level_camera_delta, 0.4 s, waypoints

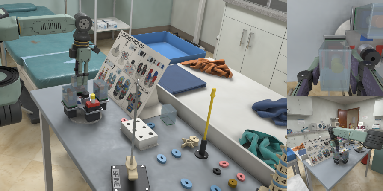R -222 647 1291, -4 99 -10, 54 -6 -84, 40. Base. Camera 788, 4 48 88, 100 -8 0

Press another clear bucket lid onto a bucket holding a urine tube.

R499503495508500497489 B500500500
